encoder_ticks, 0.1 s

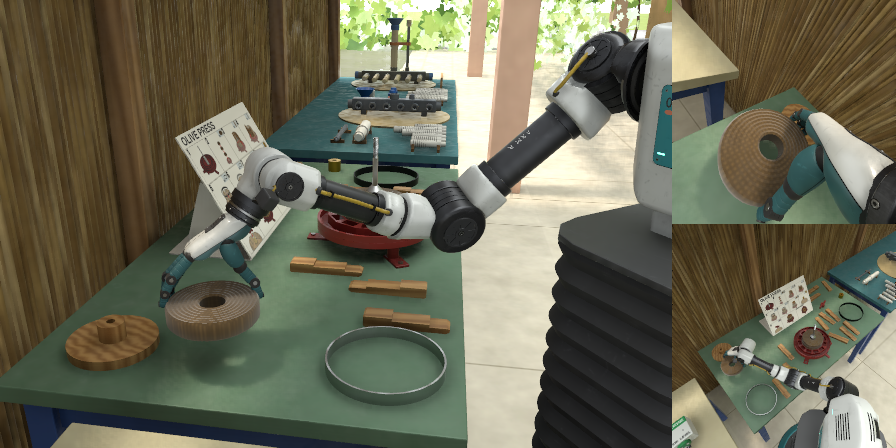R joints 39 19 78 20 -75 12, 632 -364 92, 4 16 -99, 98 -22 0, 96, tips 16 -24 117, 22 123 113, 3 115 122, -12 112 119, -28 109 99. Torso joints 303. Base. Camera 846 508 560, -41 -84 -36, -90 44 0
2492,2268,2930,2272,1194,2179,96,16,-24,117,22,123,113,3,115,122,-12,112,119,-28,109,99,303,0,0,2048

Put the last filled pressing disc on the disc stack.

2460,2329,3019,2260,1136,2302,96,12,3,125,20,95,122,5,92,125,-12,112,119,-28,110,99,303,0,0,2048
